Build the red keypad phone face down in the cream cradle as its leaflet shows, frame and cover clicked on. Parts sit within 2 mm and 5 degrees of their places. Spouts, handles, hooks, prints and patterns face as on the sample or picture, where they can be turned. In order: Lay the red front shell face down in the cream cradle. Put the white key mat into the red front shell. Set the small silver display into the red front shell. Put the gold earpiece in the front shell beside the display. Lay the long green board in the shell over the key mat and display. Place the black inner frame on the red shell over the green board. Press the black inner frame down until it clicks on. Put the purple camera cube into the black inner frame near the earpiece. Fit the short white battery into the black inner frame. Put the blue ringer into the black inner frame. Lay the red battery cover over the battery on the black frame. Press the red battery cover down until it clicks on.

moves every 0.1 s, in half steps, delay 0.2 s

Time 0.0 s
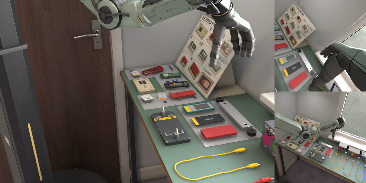C527 R568595485500600500578500562115t519487648i527625649m505626650r484626645e480562509

hold
Rm500498500
Ri497500500m500477498r500488501
Ri495500500m501448482r500451492
Ri493500499m502436455r502430465
Rm502454450r503441438
Rm502480465r504473445
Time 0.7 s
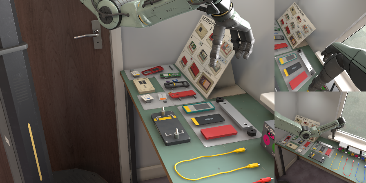C527 R568595485500600500578500562105t519487648i525625649m505599646r484607646e480562509

hold
Rm500498492r500500491
Rm500500494
R500506500
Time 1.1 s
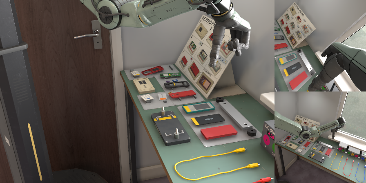C527 R568595485500600500578500562080t520487647i520621650m508552595r487549581e480562509

R500518500e500518500
R498530501e500532500
R500530500e500534500
R500516500e502520499
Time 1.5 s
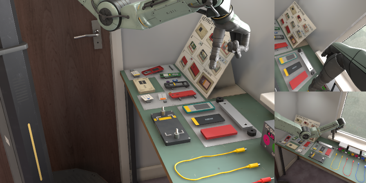C527 R568597485500600500578500562081t520487647i520621650m508553590r487549580e479563509

hold
R500498500
hold
hold
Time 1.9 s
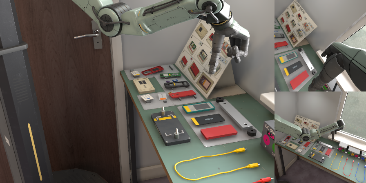C527 R568602485500600500578500562081t520487647i520621650m508553590r487549580e480568509

B499500500
B493500500
R498500501 B484500500
B481500500
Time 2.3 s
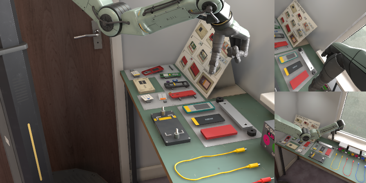C527 R568602484500600500578500562081t520487647i520621650m508553590r487549580e479568509

B487500500
hold
hold
hold
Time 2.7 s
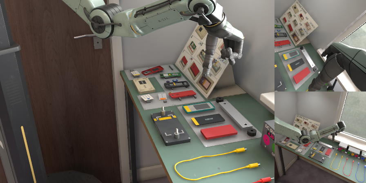C527 R561601479501600500578499562081t520487647i520621650m508553590r487549580e474568505

hold
hold
hold
hold
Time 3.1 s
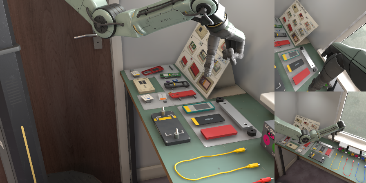C527 R563602481500600500578500563081t520487647i520621650m508553590r487549580e475568505

hold
R498502513
R489504526
R481514549502502499500
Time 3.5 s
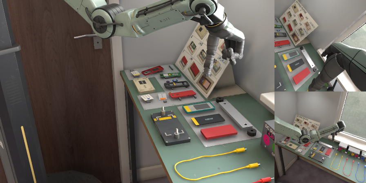C527 R563602481500600500578500562081t520487647i520621650m508553590r487549580e474568505

R478522572501504497500
R474532590499504498500
R473538595502504499500
R471542596502504499500
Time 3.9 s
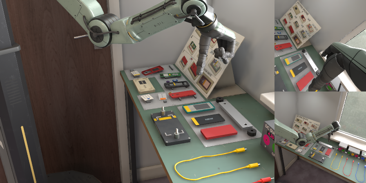C527 R559605493502600500579499561081t520487647i520621650m508553590r487549580e470578512

R470544594502504499500
R470544594502504499500
R470542594502504499500
R471542596502504499500
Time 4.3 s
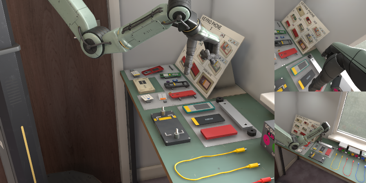C527 R552615515503600500581498558081t520487647i520621650m508553590r487549580e460592526

R473542595502504499500
R471542596502504499500
R470542594503502496500
R470542594503502496500
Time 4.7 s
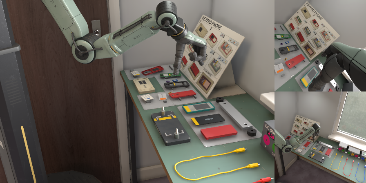C527 R546624536504600501583497555081t520487647i520621650m508553590r487549580e449602538

R470542594502504499500
R471542596502504499500
R473542595501504497500
R472542593501504497500
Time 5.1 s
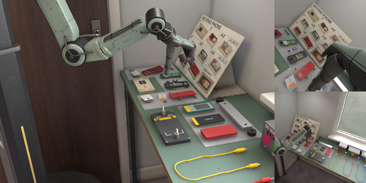C527 R540633557505600502585495553081t520487647i520621650m508553590r487549580e436608548

R471542592501504497500
R474536581501504497500
R479528566
R486520544504502498500
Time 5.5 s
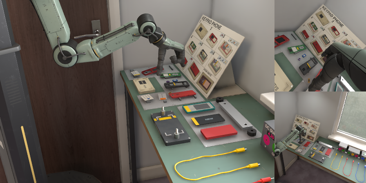C527 R534643578507600501586494550081t520487647i520621650m508553590r487549580e425612554

R493512524
R497506511
R499500503
hold
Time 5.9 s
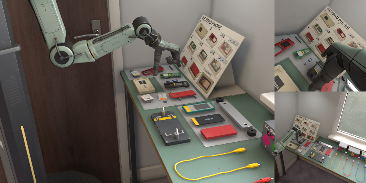C527 R531646586508600502587492549081t520487647i520621650m508553590r487549580e420612556

R500500500
R499500503
R497500511
R492500523
R483500544499502498500
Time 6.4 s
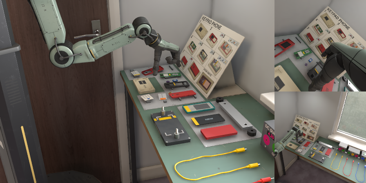C527 R531646587508600503587492549081t520487647i520621650m508553590r487549580e420612556

R476500564499504498500
R471504580502504499500
R469512585502504499500
R469522585499504498500
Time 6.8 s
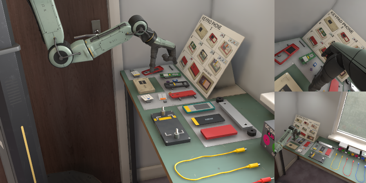C527 R528646596509600502588491547081t520487647i520621650m508553590r487549580e417613557

R468526584501504497500
R469530581502504499500
R473534575502504499500
R478530560
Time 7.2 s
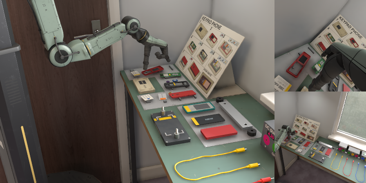C527 R521651615510599502589490544081t520487647i520621650m508553590r487549580e415613559

R485524543502502499500
R492516523
R496510509
R499504503
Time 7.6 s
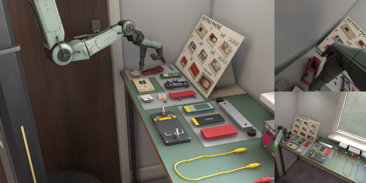C527 R516658629511599502590490542081t520487647i520621650m508553590r487549580e415613561

R500502500
hold
hold
R500504500
R500510500
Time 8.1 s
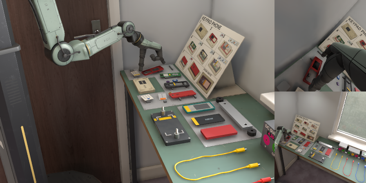C527 R516659630511599502590490542081t520487647i520621650m508553590r487549580e415613561

R499514503
R499518503
R501518502
R501516502
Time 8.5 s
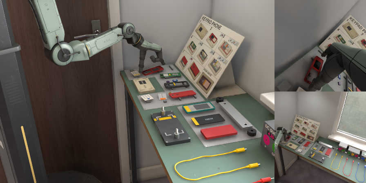C527 R516661630510599502590490542081t520487647i520621650m508553590r487549580e415613561

R501510502499500498500
hold
R498502501
hold
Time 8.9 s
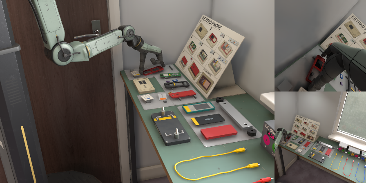C527 R516664630511599502590489542081t520487647i520621650m508553590r487549580e415613561

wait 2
Rt500503501i500497500
Rt500504501i500496500
Rt500504501
Rt500501500i499505498
Rt500505501i499502499m500500498r500500498
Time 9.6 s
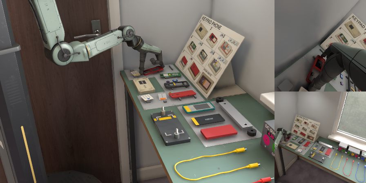C527 R516664630511599502590489542077t519488648i520615651m508553590r487549580e415613561

Ri500502500m500499496r500500496
Rt500508502i500499500
Rt500507502i500498500m500500496r500500496
Rt500505502i500495501m500500496r500500497
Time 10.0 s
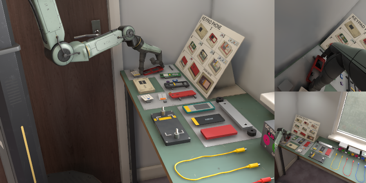C527 R516664630511599502590489542076t519489648i519617651m508552587r487549577e415613561

Rm500500496r500500497
Rm500500497r500501497
R500494500t500505501m500501497
R500484500
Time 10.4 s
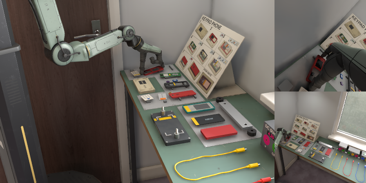C527 R516664630511599502590489542074t519490648i519616651m508552582r487549573e415613561

R502472499
R501460497500498500500
R499458494500494500500
R495466487501486502500
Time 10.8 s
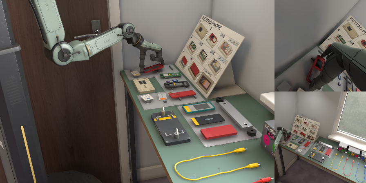C527 R516660630511599502590489542075t519491648i519616651m508553580r487550571e415613561

R494478476499478503500
R492488468499470503500
R491494464499466503500
R491498464499466503500
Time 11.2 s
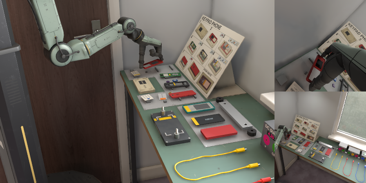C527 R515653626510599503584490553075t519491648i519616651m508553580r487550571e414613560

R490500465497466504500
R490502465497464504500
R491500464497464504500
R491500464497464504500
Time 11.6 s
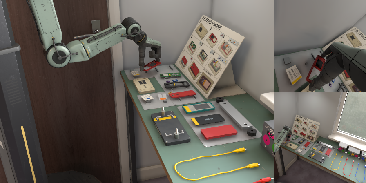C527 R512653619507600504567492574075t519491648i519616651m508553580r487550571e413613558

R490500465499466503500
R490500465498466501500t499504501i501495500
R490500465496464502500
R491500464496464502500
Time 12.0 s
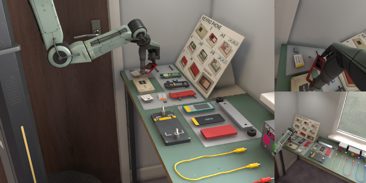C527 R510653611504600505545494589075t519491648i519616651m508553580r487550571e416613557

R491500464497464504500
R492500465497466504500
R490504465495466503500
R490508465494464501500
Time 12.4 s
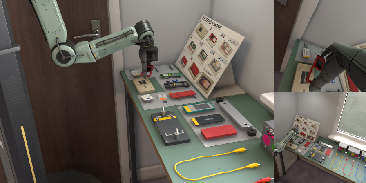C527 R508653603502600504519495598075t518490648i520616650m508553580r487550571e421612557

R489514467496466502500
R492520468496468502500
R493522472496472502500
R493522479496480502500
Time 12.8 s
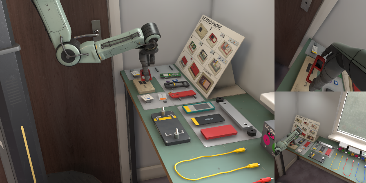C527 R505655595501600502492498600075t518490648i520616650m508553580r487550571e427611556

R495518487498488501500
R497512495498494501500t501505501
R499506498
hold
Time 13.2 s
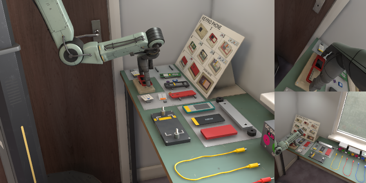C527 R504659591500600501478499598075t518490648i520616650m508553580r487550571e430610556

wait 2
R500502500
R498504501
R496506500
R496508500
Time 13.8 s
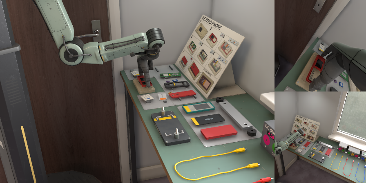C527 R504660591500600500478500598075t519490648i520616650m508553580r487550571e430610556

R497508499498500501500
R497506499
R498504501
R498502501
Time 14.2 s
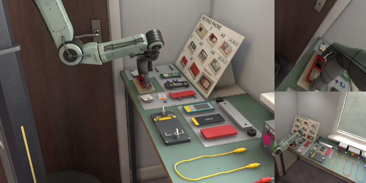C527 R503662591500600500478500598075t519490648i520616650m508553580r487550571e429611556

hold
hold
R500500500500502500500
R499500498
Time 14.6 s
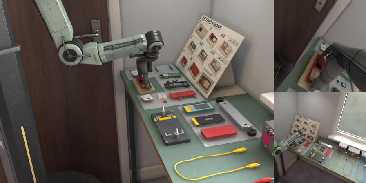C527 R503662591500600500478500598075t519490648i520616650m508553580r487550571e429611556

hold
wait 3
R500502500
hold
R500502500
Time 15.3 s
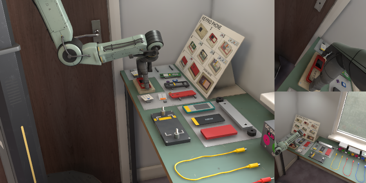C527 R502662590500600500479500598075t519490648i520616650m508553580r487550571e429611556

hold
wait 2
Rt501502501i500497501
Rt501500500i500499500
Rt500499500i500501500
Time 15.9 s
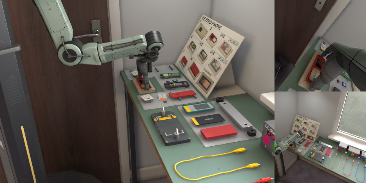C527 R502663590500600500479500598075t519490648i520616650m508553580r487550571e429611556

hold
Rt499499500i500502500
Rt500499500i500504500m500500502r500500502
Rt500498499i500506499m500499506r500499505
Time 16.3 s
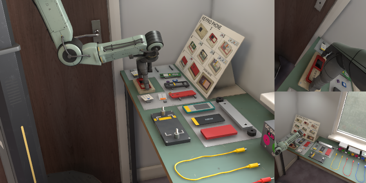C527 R502663590500600500479500598077t519489648i520617650m508553580r487550571e429611556

Rt500499500m500500507r500499506
Rt501500500m500500506r500499505
Rt500501501m500500504r500500503
R500498500r500500502
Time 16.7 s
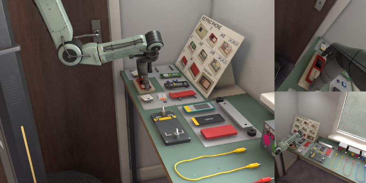C527 R502663590500600500479500598081t519488648i520623649m508552584r487549575e429611556

R500492500
R500486500
R500482500
R498484501
